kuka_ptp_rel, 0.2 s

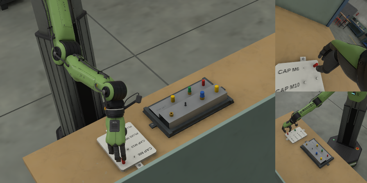R joints 29 33 60 -68 52, 566 -528 68, 0 0 -100, 46 -89 0, 27, tips 14 26 125, 24 68 125, 6 68 125, -10 40 66. Torso joints 818. Base. Camera 1246 -1347 1271, -44 61 -66, 85 52 -8

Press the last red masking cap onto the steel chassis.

PTP_REL {A1 -0.25, A2 -0.46, A3 -1.98, A4 2.86, A5 -0.99}
GRIP(20.6)
SET_thumb({thumb_x 0.9, thumb_y 4.8, thumb_z -1.0})
SET_index({index_x 0.0, index_y -1.1, index_z 0.0})
SET_middle({middle_x 0.0, middle_y -1.9, middle_z -0.4})
